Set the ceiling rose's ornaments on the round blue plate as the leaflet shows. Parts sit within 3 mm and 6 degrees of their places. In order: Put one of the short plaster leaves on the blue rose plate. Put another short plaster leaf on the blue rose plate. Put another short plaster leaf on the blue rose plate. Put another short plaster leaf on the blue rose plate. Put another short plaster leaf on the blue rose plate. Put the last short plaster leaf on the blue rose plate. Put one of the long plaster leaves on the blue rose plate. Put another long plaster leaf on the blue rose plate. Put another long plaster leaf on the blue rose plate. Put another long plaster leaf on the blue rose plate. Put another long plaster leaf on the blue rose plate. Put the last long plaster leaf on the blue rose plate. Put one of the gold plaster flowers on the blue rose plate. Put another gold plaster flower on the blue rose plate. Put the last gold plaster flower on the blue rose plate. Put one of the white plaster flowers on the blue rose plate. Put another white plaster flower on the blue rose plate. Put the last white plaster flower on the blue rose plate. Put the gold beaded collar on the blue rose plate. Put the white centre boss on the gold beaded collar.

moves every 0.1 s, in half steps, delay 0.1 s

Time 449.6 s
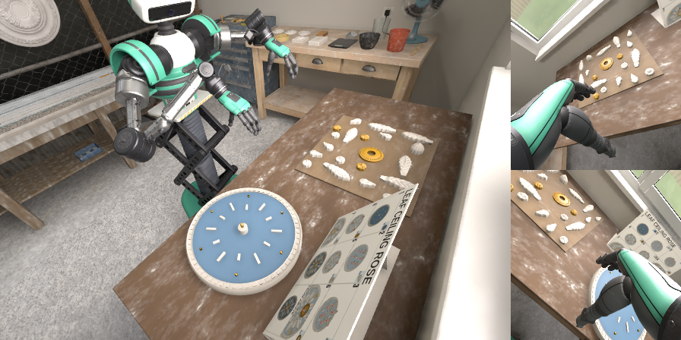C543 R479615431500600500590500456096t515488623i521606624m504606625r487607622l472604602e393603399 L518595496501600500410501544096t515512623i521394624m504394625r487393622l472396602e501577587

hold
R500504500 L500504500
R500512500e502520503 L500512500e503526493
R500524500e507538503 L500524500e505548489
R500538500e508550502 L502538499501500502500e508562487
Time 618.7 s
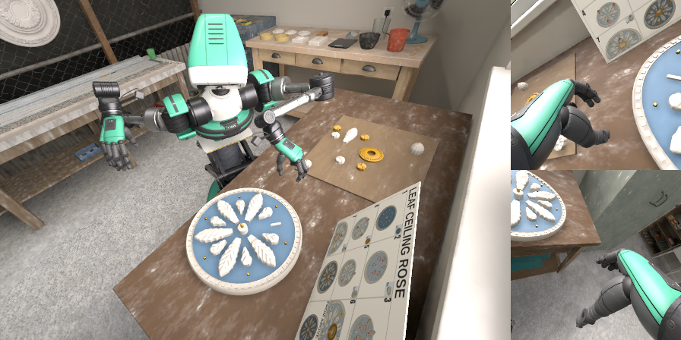C543 R381617404500600503512503401096t515488623i521606624m504607626r488607621l472604602e330618477 L521649401495599489411501546052t515487625i524420625m506420625r490460566l478461559e560605479

L592498561503506498500
L590500562503506498500
L588498563503504498500
L586498567503504498500
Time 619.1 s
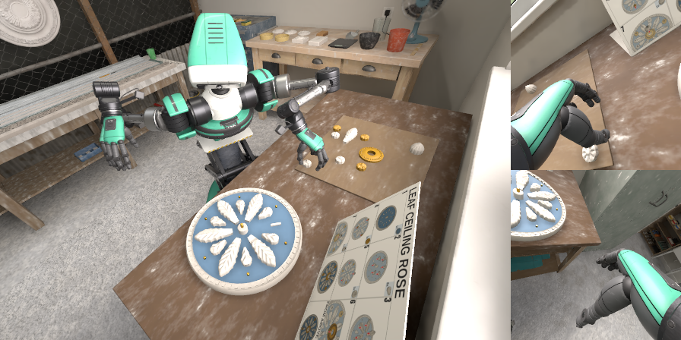C543 R381617405499600503512503401096t515488623i521606624m504607626r488607621l472604602e330617478 L541649414496600492414500550052t515487625i524420625m506420625r490460566l478461559e570608500

L586500570503506498500e513514609
L582498572503506498500
L579498575503506498500
L577498576503506498500
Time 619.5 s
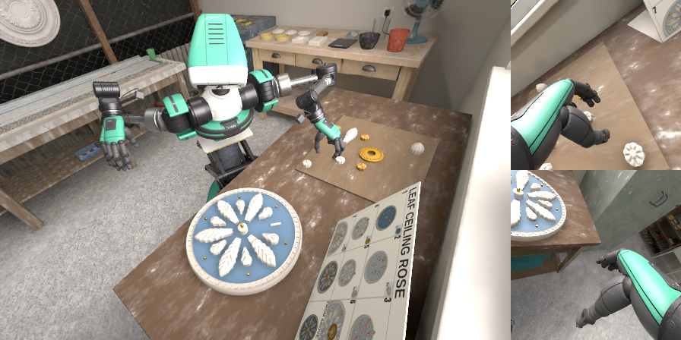C543 R381617405499600503512503401096t515488623i521606624m504607626r488607621l472604602e330618477 L559649429497600494416501554052t515487625i524420625m506420625r490460566l478461559e573612524

L575500580503504498500
L572498582503504498500
L571498585503506498500
L570498586503506498500
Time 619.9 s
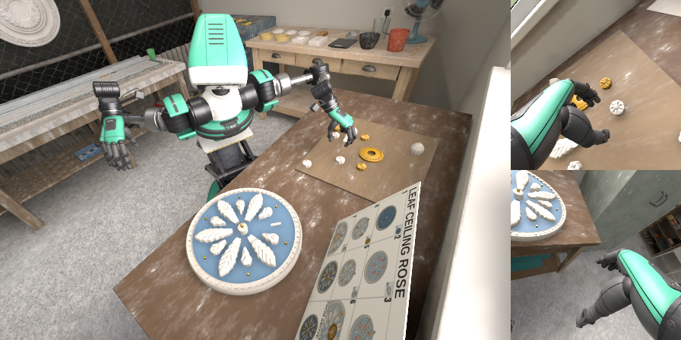C543 R381617405499600503512503401096t515488623i521606624m504607626r488607621l472604602e330618477 L575649446498600496418501557052t515487625i524420625m506420625r490460566l478461559e569618545

L566498588502506499500
L564500587502506499500e456530571
L563502586503506498500e455530559
L557508582503506498500e457528548
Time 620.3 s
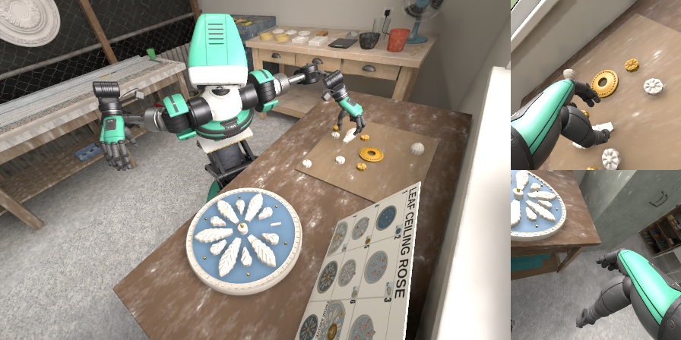C543 R381617405499600503512503401096t515488623i521606624m504607626r488607621l472604602e330618477 L590649465499600497421501561052t515487625i524420625m506420625r490460566l478461559e559625563

L545520566e464522539
L531530546502502499500
L520532525
L509528513
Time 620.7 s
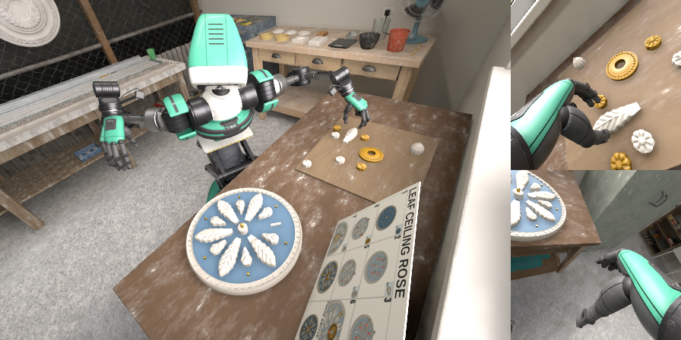C543 R381617405499600503512503401096t515488623i521606624m504607626r488607621l472604602e330618477 L599652479500600499423501564052t515487625i524420625m506420625r490460566l478461559e551629571

L503516505
hold
hold
hold
